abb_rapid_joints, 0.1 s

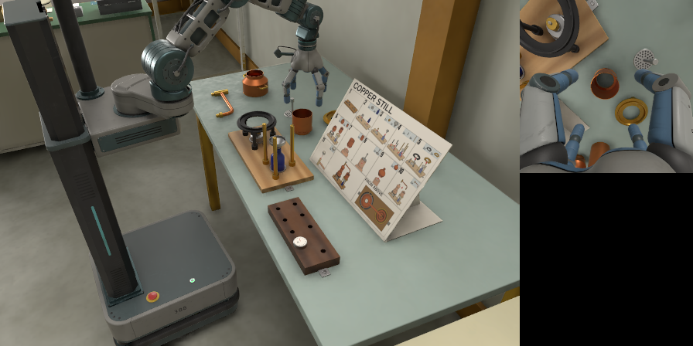R joints 63 -68 43 80 0 58 1, 596 -112 870, -1 0 -100, 100 6 -1, 130, tips 0 -74 158, 74 0 158, 0 74 158, -75 0 158. Torso joints 578. Base. Camera -124 -1236 1534, 34 72 -60, 89 -46 -4
MoveAbsJ [63.4,-67.7,42.9,80.0,-0.4,57.6,1.4], vmax, fine, tool0;
g_MoveTo 129.5;
Set_thumb [0.0,-74.2,157.7];
Set_index [74.5,0.0,158.1];
Set_middle [0.0,74.3,158.1];
Set_ring [-74.6,0.0,158.1];
Set_torso [577.6];
Set_base [0.0,0.0,0.0];

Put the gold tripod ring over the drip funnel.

MoveAbsJ [54.5,-56.8,49.8,68.2,-0.2,61.9,0.7], vmax, fine, tool0;
g_MoveTo 133.5;
Set_thumb [0.0,-76.0,156.9];
Set_index [76.4,0.0,157.3];
Set_middle [0.0,76.6,157.3];
Set_ring [-76.0,0.0,157.3];
Set_base [0.1,0.0,0.0];
